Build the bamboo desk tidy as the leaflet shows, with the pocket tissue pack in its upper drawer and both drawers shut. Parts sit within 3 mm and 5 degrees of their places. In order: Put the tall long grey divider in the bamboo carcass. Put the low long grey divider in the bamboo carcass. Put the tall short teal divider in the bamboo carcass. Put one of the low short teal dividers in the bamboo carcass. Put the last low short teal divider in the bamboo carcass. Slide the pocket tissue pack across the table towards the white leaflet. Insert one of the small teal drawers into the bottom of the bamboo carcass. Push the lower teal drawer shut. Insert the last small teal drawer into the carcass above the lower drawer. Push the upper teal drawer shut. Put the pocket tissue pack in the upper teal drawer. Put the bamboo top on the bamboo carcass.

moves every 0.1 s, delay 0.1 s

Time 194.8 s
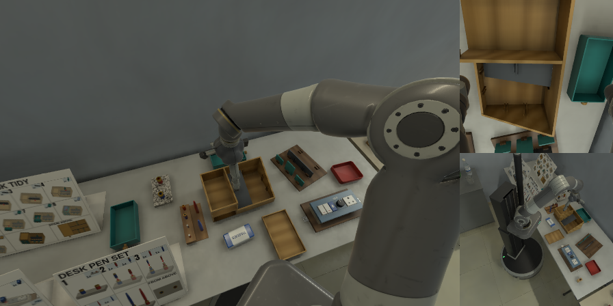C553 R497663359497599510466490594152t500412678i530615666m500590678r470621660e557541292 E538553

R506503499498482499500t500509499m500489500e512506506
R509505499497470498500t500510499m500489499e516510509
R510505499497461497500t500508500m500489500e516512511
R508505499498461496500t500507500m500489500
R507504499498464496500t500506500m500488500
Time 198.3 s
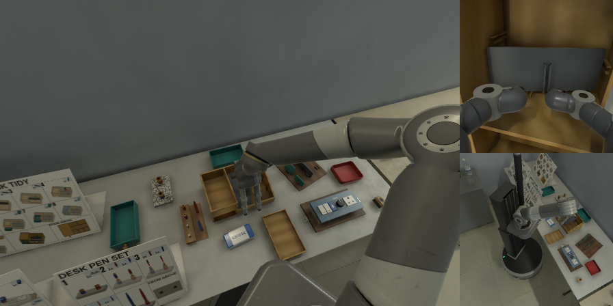C553 R511691357487597521532524408017t500478657i530625657m500519660r470624657e585561303 E538553

R502517498
R501526497501500501500
R501530498
R501524499e498514511
R499515501e499511508
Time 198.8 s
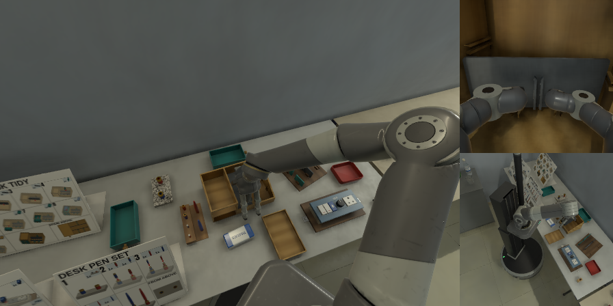C553 R512702356486597522531525408017t500478657i530625657m500519660r470625657e583566307 E538553

R499509501e499508506
R500506501
R500503501
hold
hold
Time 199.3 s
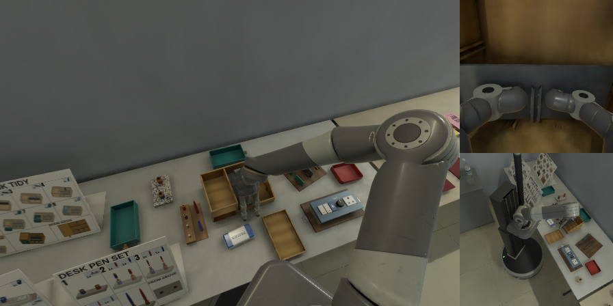C553 R511707357487597522531525408017t500478657i530625657m500519660r470625657e583570310 E538553

hold
Rt500505500m500495500
hold
Rm500495500
Rt500504500m500495500
Rm500495500
Rt500503500m500495500
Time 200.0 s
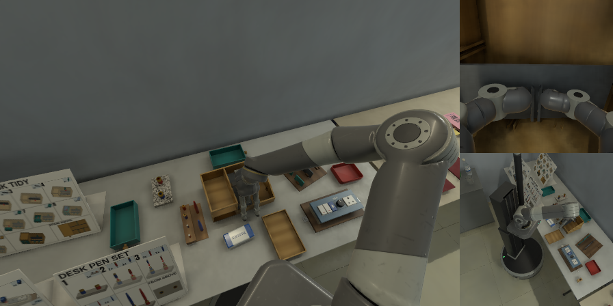C553 R511707357487597522531525408007t500483658i530625657m500513660r470625657e583570310 E538553

R500500500t500504500m500500499
Rt500504500m500501499
Rt500500499m500496498r500499501
Rt500501498i500496503m500492497r500495504
Rt500502498i500493506m500490496r500493506
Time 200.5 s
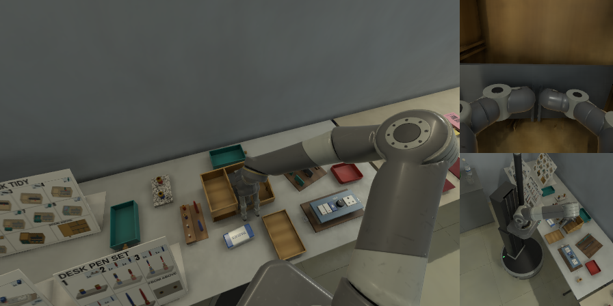C553 R511707357487597522531525409004t500486658i530625657m500513660r470625657e583570310 E538553

Rt500503498i500493506r500493506
Ri500492506m500492496r500492506
Ri500492506r500492506
Ri500492506r500492506
Ri500492505r500492505
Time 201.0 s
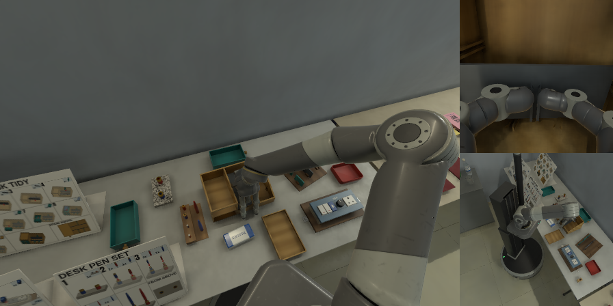C553 R511707356487597522532525409003t500485658i530614666m500512661r470614666e583570310 E538553

R500499501501500500500i500492505r500492505
R500498501503500501500t500504497i500492505r500492505
R500496501503500501500i500492505m500493496r500492505
R500495501504500502500
R500494501505500502500i500492505r500493504
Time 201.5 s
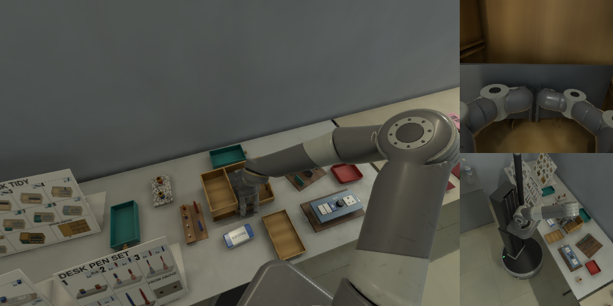C553 R512706356486596524532528409003t500484658i530608670m500511661r470607670e583569310 E538553

R501491500504500501500
R501488500504500501500
R501485500503500502500r500496502
R501482501502500501500
R501479500
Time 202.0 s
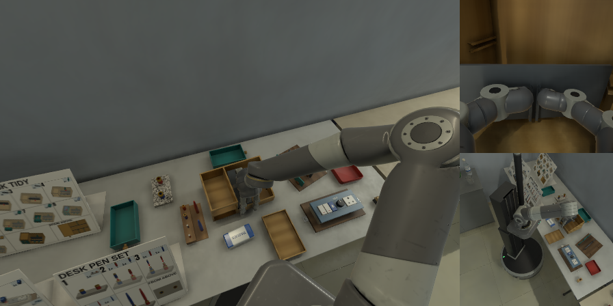C553 R512701356483593532531536412003t500484658i530602673m500511661r470602673e585564305 E538553

R500475500501500500500r500496502
R501476501498501499500e502486486
R502479501492501497500e503494493
R501482501488501496500
R498481500485500495500r500498501e504507504
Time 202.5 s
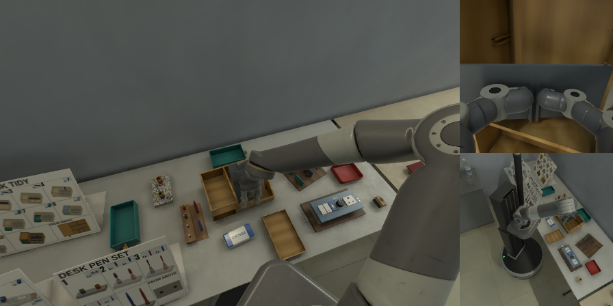C553 R513689357485595528530532410003t500484658i530600674m500511661r470598675e585557299 E538553

R497479498483500495500e501511508
R492481494483500495500e492509512
R486487490484500495500
R479493487487500496500
R476498485491500497500
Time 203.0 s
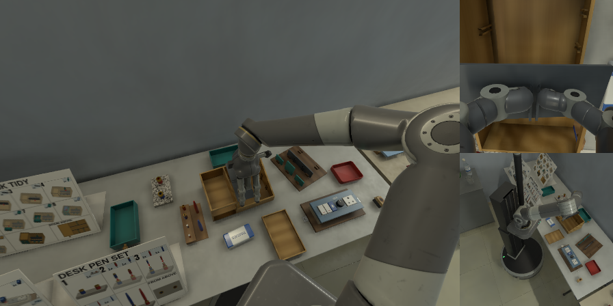C553 R509679353494600500532502405003t500484658i530600675m500511661r470596676e583560303 E538553

R480501487
R486501491499500499500
R494501495
hold
hold
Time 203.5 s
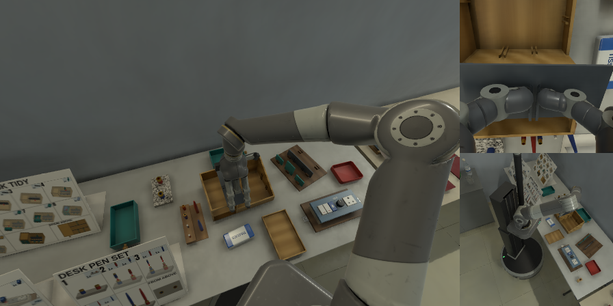C553 R501679348498600492532493405003t500484658i530600675m500511661r470596676e575561308 E538553

R500499500
hold
hold
R500506501498498500500
R500512502496497499500
R500512503496498499500
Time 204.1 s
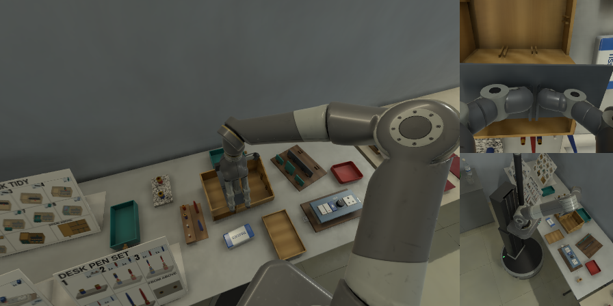C553 R501680348498600491533492406003t500484658i530600675m500511661r470596676e575563309 E538553

R499508501
R500505500500499500500
R501504499
R500503500
hold
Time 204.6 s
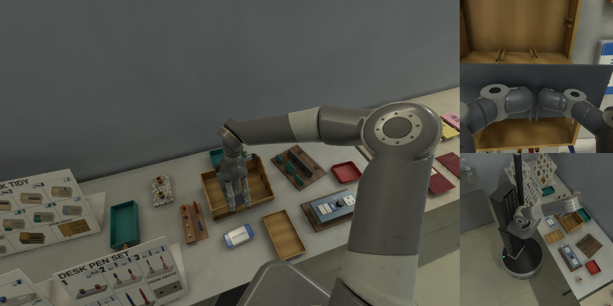C553 R500684348499599487535489407003t500484658i530600675m500511661r470596676e574566311 E538553

hold
R500500500
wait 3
Rm500494497
Rt500501499m500497499
R501501499t500499500m500501500
Rt500498500m500502500
Rt500496500m500504500
R500500500t500494500i500504497m500508500r500505497
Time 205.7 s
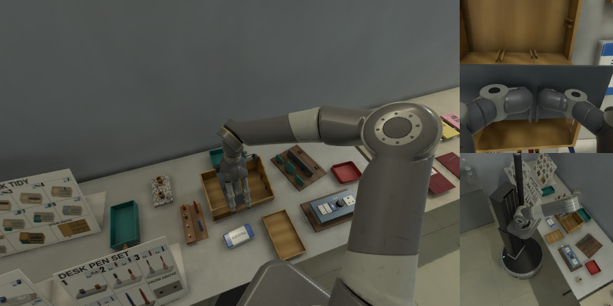C553 R501685348499599487535489407005t500484657i530600675m500512661r470596676e574566311 E538553

Rt500494500i500513491m500508499r500516491
Ri500519487r500520487
Rt500497501i500516489m500503500r500516489
Rt500498501i500511492r500513490
Ri500507494r500509493
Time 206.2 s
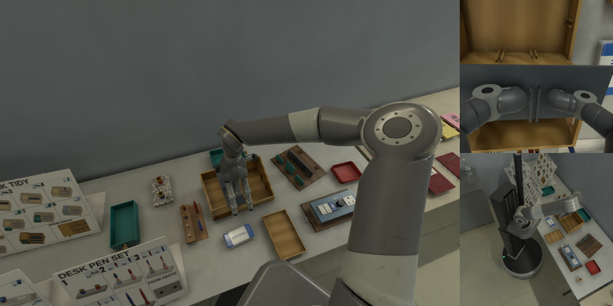C553 R501685348499599487535489407020t500477657i530618662m500521660r470616664e574566311 E538553

Rr500506495
R500500500r500503497
R501496500t500499501i500502499
R502491501
R504480501
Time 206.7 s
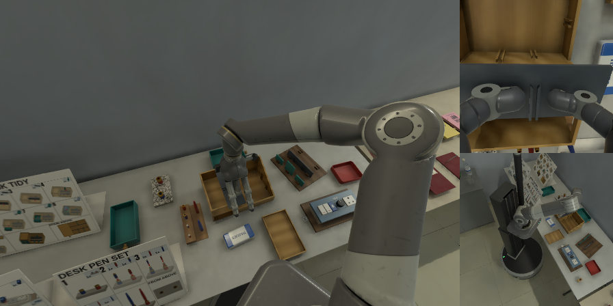C553 R501683348499599487535489407021t500476658i530625657m500521660r470624657e574566311 E538553

R505469502t500501500r500501500
R505467502
R505473502
R503484501
R501494500
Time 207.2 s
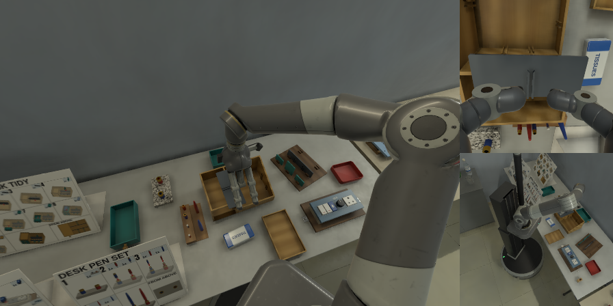C553 R503669349499599488535489407021t500477658i530625657m500521660r470625657e576558305 E538553

hold
hold
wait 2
Rt500494506i500497503m500505505r500497503
Rt500476517i500487510m500524516r500487510
Rt500454520i500478515m500549519r500479515
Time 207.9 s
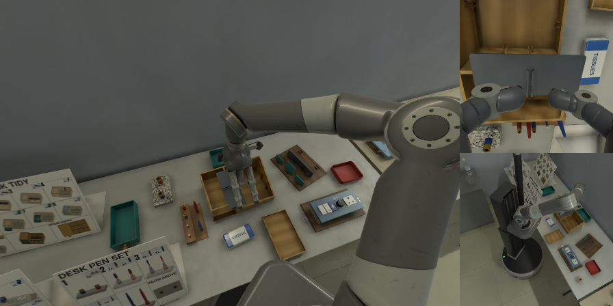C553 R503668349499599487535489407027t500474662i530623658m500524664r470623658e576558304 E538553

Rt500443513i500472517m500557512r500472517
Rt500452502i500478512m500539503r500477512
hold
Rt500487496m500510497
Rm500507498
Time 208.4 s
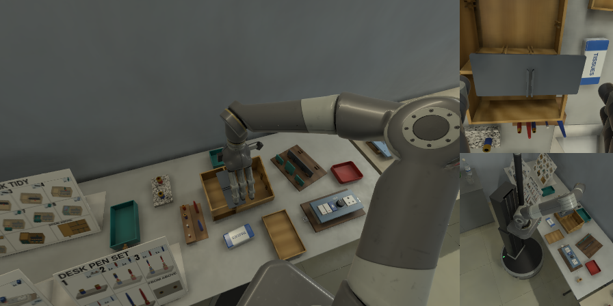C553 R503668349499599487535489407150t500411677i530592678m500584680r470591678e576558304 E538553

Rt500500499i500497500m500501499r500497500
R503500502497504499500t500509500i500488500m500489500r500489500
R507500503494509498500t500511500i500489500r500488500
R509502504491514497500t500511499i500490499m500490499r500489499
R510502505489517497500t500508499i500490499m500490499r500489499
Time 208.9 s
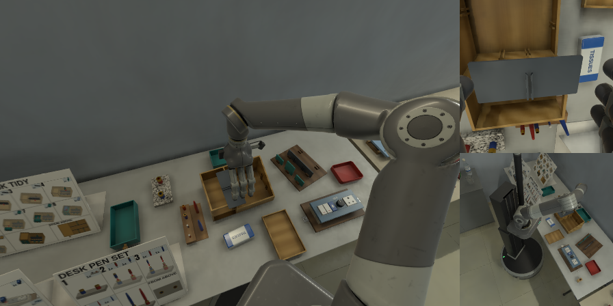C553 R505668350499598482526482405136t500418677i530579679m500578679r470579678e575559305 E538553

R510502505488518498500t500507500i500489500m500489500r500488500
R508502504488517499500t500506500i500488500m500488500r500487500
R508502504488516499500t500507500i500488500m500488500r500487500
R508502504488516500500t500507499i500488500m500489500r500488500
R507502504488517501500t500508499i500488500m500488500r500487500e509519509
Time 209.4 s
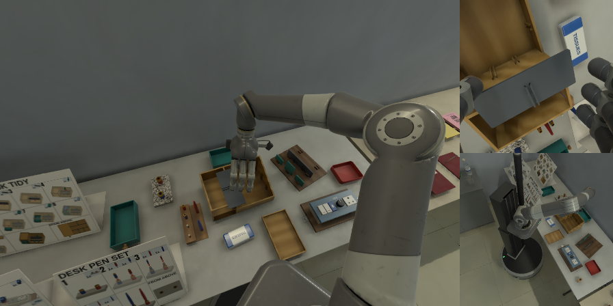C553 R510669352493592461494461408109t500428676i530562678m500561678r470560678e575566311 E538553

R508503503489516501500t500509499i500488500m500488500r500487500
R507503503490515502500t500510500i500488500m500488500r500488500
R506503503490515503500t500511500i500488500m500488500r500488500
R507503503490516504500t500511500i500488500m500488500r500488500
R508504502489516505500t500511500i500488500m500488500r500488500
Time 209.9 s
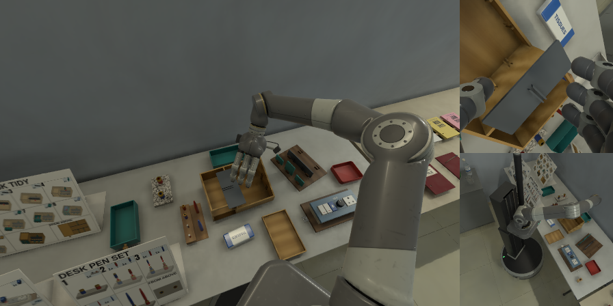C553 R513671354476582448470442424078t500442676i530544678m500543678r470541678e580575314 E538553

R508504502490516505500t500512500i500488500m500488500r500488500
R507504502491516505500t500512500i500488500m500488500r500488500
R506504502491515506500t500512500i500489500m500494500r500495500
R506504501492514506500t500512500i500495500m500495500r500495500
R506505501493513506500t500512500i500496500m500496500
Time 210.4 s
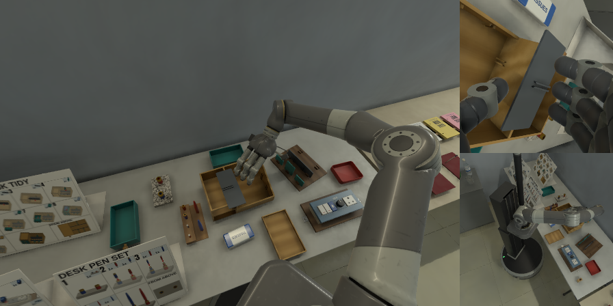C553 R516672355454569444458428445048t500456676i530528678m500528678r470526678e590584314 E538553

R506504501493513507500t500512500
R506505501493514507500t500508500i500499500m500499500r500500501
R506506501494514507500t500503499i500497499m500497499r500497499
R505507500495514508500t500501500i500499500m500499500r500499500
R505506500495513508500t500504499i500498499m500498499r500498499
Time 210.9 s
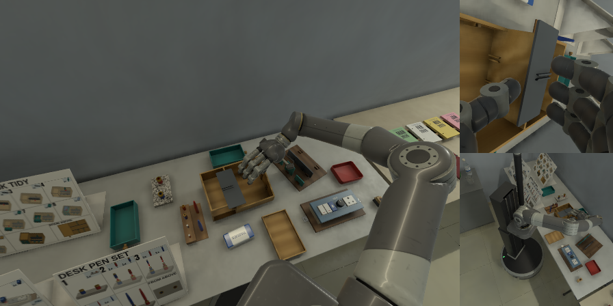C553 R519675356431554452456416469030t500470675i530523678m500523678r470523678e602592310 E538553

R505506500495512507500t500511497i500495499m500495499r500495499
R503507500496512507500t500518494i500491497m500491497r500491497
R503508500497511507500t500498501i500501501m500501501r500502501
R503508500497510506500t500495503i500505502m500505502
R502505500499506504500i500506502m500506502
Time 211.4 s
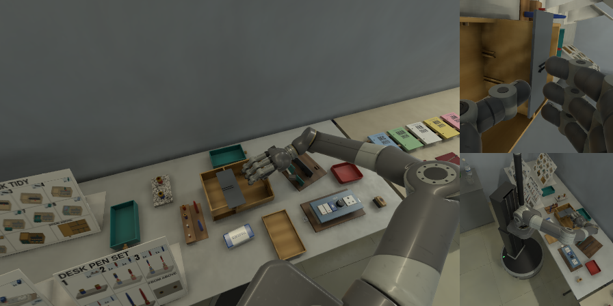C553 R520678356416541464462409484013t500482672i530518676m500518676r470517676e613600304 E538553

R500502500500502502500
Rr500501500
R500500500
hold
hold
R500500499
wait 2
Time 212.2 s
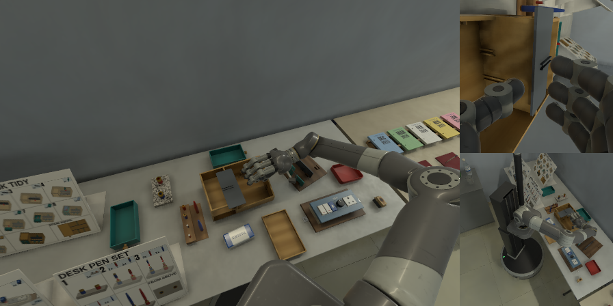C553 R521680356413537468465407487026t500474676i530523678m500523678r470523678e616603301 E538553

hold
R490504496
R480509492
R475511490
R475510490
R481508493
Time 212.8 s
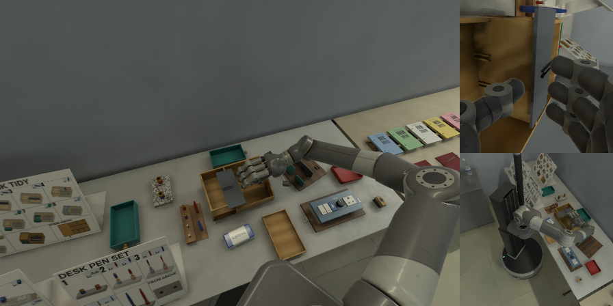C553 R515682354413537467465407487026t500474676i530523678m500523678r470523678e615605303 E538553

R488505496
R495502498
hold
hold
R500500500
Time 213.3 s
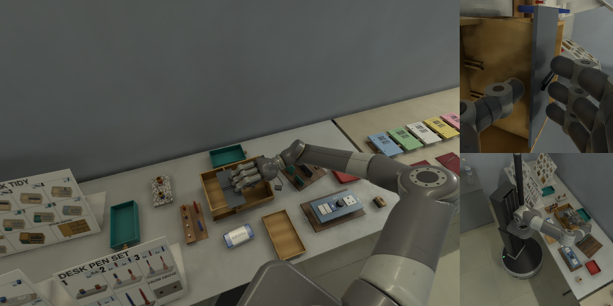C553 R507685351413537468465407487026t500474676i530523678m500523678r470523678e614606304 E538553

Rt500504500i500495500m500495500r500495500
Rt500505500m500494500
Rt500505500i500494500r500495500
Rt500505500i500494500m500494500r500494500
Rt500505500i500494500m500494500r500495500
Rt500505500i500494500m500494500r500494500
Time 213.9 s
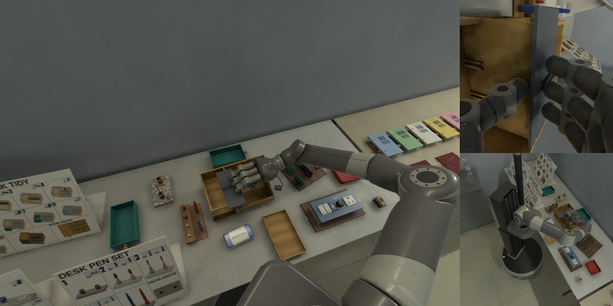C553 R507685351413537468465407487016t500479676i530518678m500518678r470518678e614606304 E538553

Rt500505500i500494500m500499500r500494500
Rt500505500i500494500m500500499r500494500
Rt500501500i500499500r500494500
Rt500507497i500495498m500493498r500496498
Rt500515493i500491496m500489497r500492496
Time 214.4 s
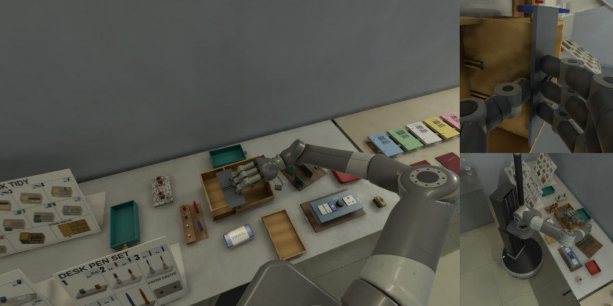C553 R507685351413537468465407487008t500484677i530512679m500515678r470511679e614606304 E538553

Rt500521489i500488494m500487495r500489494
Rt500520490m500488496
Ri500488494m500487495r500489495
hold
hold
R500498500
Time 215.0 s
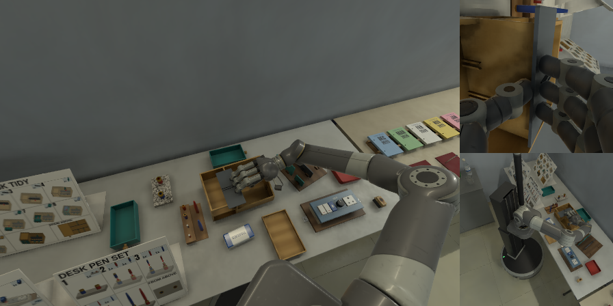C553 R507685351413537467466407487004t500486675i530510678m500513678r470510678e614607304 E538553

R500493500
R501487500
R501483500
R501476500t500517492i500486494m500490496
R500470500
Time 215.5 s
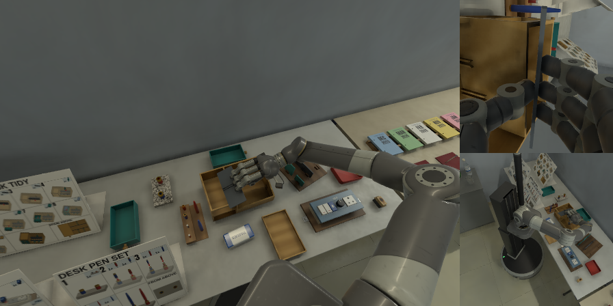C553 R507680351413537468465407487000t500488674i530511678m500510677r470509678e614603303 E538553

R499470500500500500500t500510496i500489496m500493498r500492496
R500476500r500491496
R500486500t500512495i500488495m500492497r500490495
Rt500515494m500491496r500489495
Rt500515493i500487494r500488494
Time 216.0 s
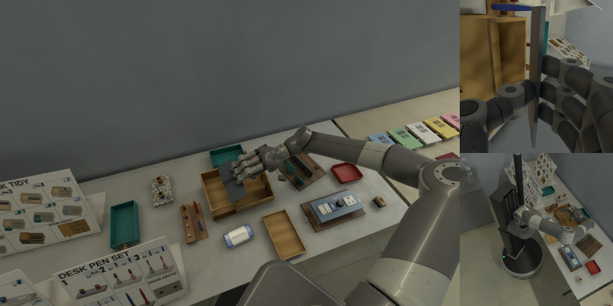C553 R507667351413538468464407487000t500488674i530510678m500510678r470510678e615594300 E538553

R500500500r500488495
R500500500500501500500
R499499501501507496500
R497497501503514491500
R496496500503520487500
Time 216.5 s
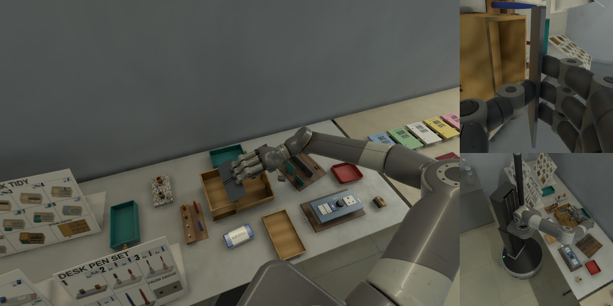C553 R507667351413538470464408488000t500489674i530510678m500510678r470510678e616592298 E538553

R495496501502524484500
R495496502501526483500
R495497501499525483500e477445478
R496498500498525483500e469448482
R496497501497524484500e457448486
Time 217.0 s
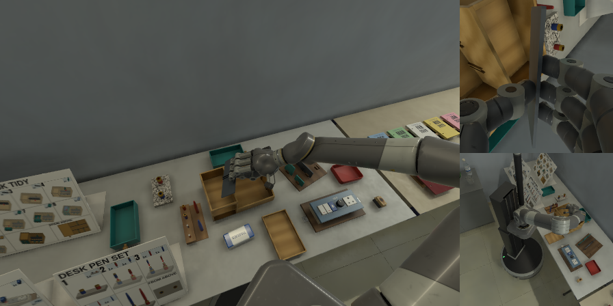C553 R505666353424564508436423509000t500489674i530510678m500510678r470510678e610565286 E538553

R495497501497520487500e450452490
R495498501496518489500e447458492
R497498502495517489500e442463491
R497498502495517489500t500514494m500490495r500488494
R496498501495516490500e441473489
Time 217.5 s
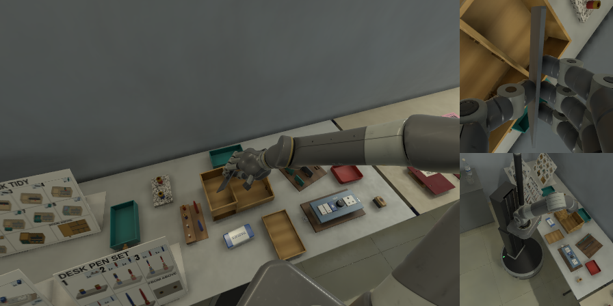C553 R503666354446580526429440537000t500489674i530510678m500510678r470510678e584541280 E538553

R496497501494514492500e450481491
R497498502494513493500e455487493
R497498502494513493500
R496498502494514493500e463494495
R496498503492516492500e469498499
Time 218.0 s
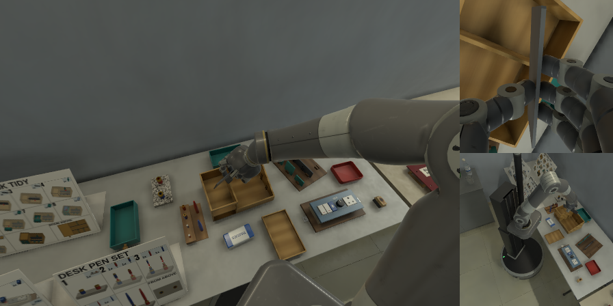C553 R502665355469591529436458564000t500488674i530510678m500510677r470509678e558531276 E538553

R496498504489521491500e473503507
R494498506486525490500e477508516
R492498508488521492500e481510519
R491498510492513495500
R494498507496506498500
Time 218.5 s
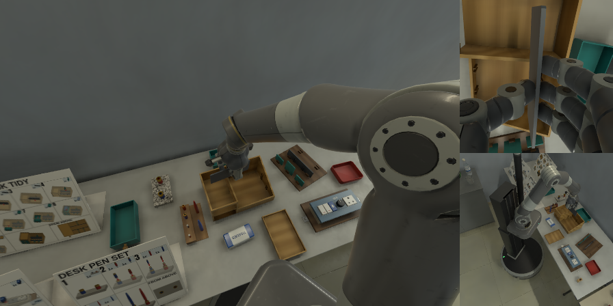C553 R499664358492598517461481590000t500488674i530510678m500510677r470509678e545533281 E538553

R498499502499502499500t500513495
Rt500508497i500489495m500493497r500491496
hold
Rt500508497
R506500502i500490495
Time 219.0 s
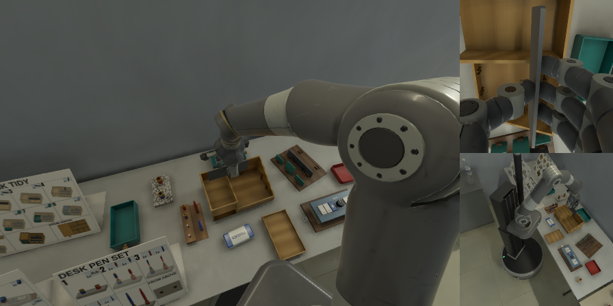C553 R497664360495599514466485593000t500488674i530510678m500510677r470509678e543535284 E538553

R514500505
R526500510499500501500
R537500513
R539502514499500502500t500509497
R534505512
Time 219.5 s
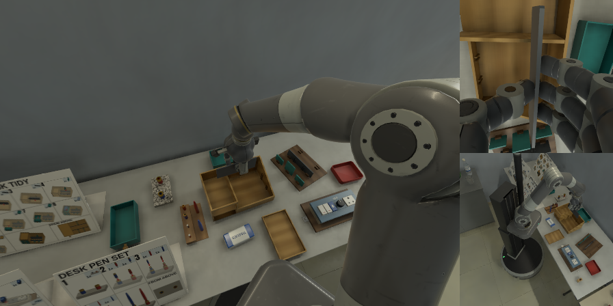C553 R508664363495599513466486593000t500488674i530509678m500510677r470509678e548535284 E538553

R523509508
R511512504
R503513501
R501512500
R499510499
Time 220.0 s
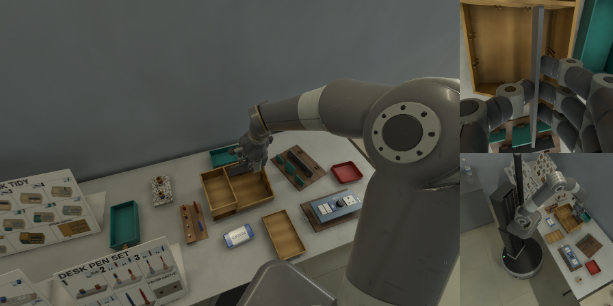C553 R519669367493599512466486593000t500487675i530509678m500510677r470509678e553538288 E538553

R497509499
R497509499
R498508499
R499508499
R499509499
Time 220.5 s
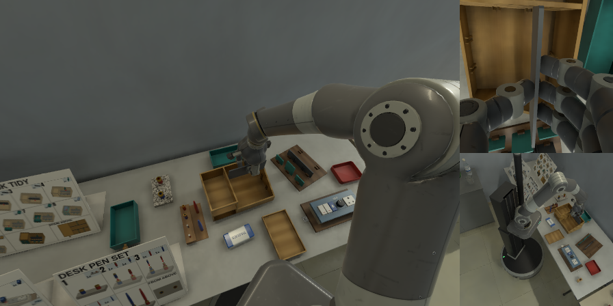C553 R518674367493599512466486593000t500487675i530509678m500510677r470509678e552540291 E538553

R499511499
R499512500500500499500
R499512500
R500513500501500499500t500511496i500489495m500492496r500490495
R500515499t500509497m500493497r500491496
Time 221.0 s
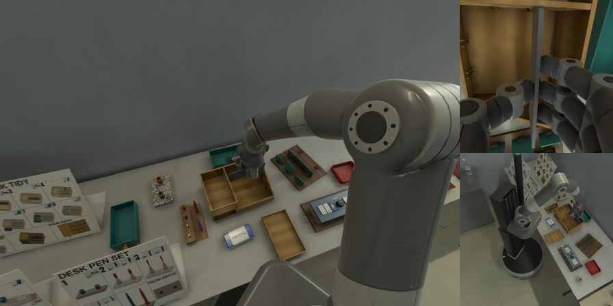C553 R517680367494599512466486593000t500487675i530509678m500510677r470509678e550543294 E538553

R500516499500500499500t500508497i500490496
R500517500
R500519500
R501520500
R501520500
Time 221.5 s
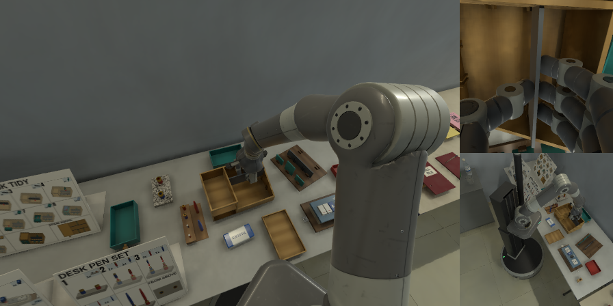C553 R517690367496599512466487593000t500487675i530509678m500510677r470509678e548547299 E538553

R500517500
R500514500
R500509499t500509497i500490495
hold
hold
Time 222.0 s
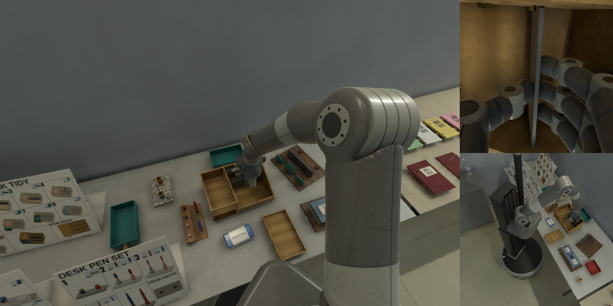C553 R517699367496599513466487593000t500487675i530509678m500510677r470509678e547552304 E538553

R500501499502500501500
R500501499503500501500t500504499i500495498m500497499r500496498
R501501499503500501500t500499500i500501500m500501500r500501500
R500500499503500501500t500498500i500502500m500502500r500502500
R500493500t500497500i500503500m500503500r500502500
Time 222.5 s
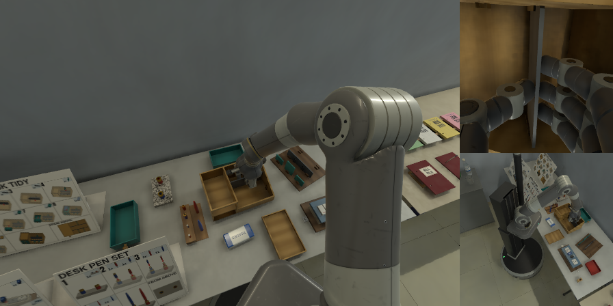C553 R517698367494599516466483592000t500487675i530510678m500510678r470510678e546551303 E538553

R500483500
R500467500i500501500r500501500
R501458500i500502500m500501500r500503500
R501461500i500502500m500501500
R500473500t500499501i500502500m500501500
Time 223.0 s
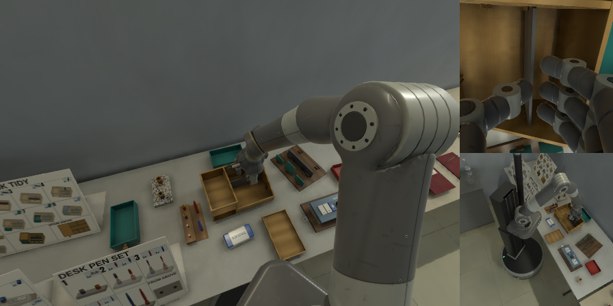C553 R517686367494598518466481592006t500484675i530513678m500513678r470513678e549543295 E538553

R499486500m500501500
hold
hold
hold
Rm500501500
R502500501t500496500i500504500m500505500r500504500
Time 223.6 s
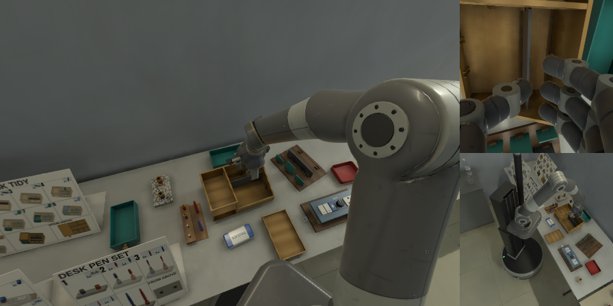C553 R517678367494598518466481592008t500483676i530515678m500514678r470515678e550540291 E538553

R510499507500504500500t500493500i500507500m500507500r500507500
R520498515500509500500
R533497524499517500500
R543495531498525500500
R547494535498531500500
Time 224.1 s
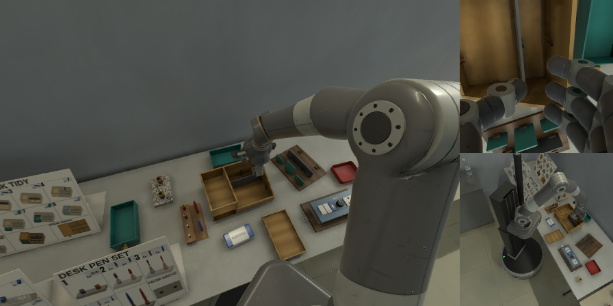C553 R526678373497598518480482596021t500477676i530521678m500521678r470521678e551542293 E538553

R548495536498535500500
R548495536498538500500
R548495536498539500500
R548495536498537501500
R548496536499535501500
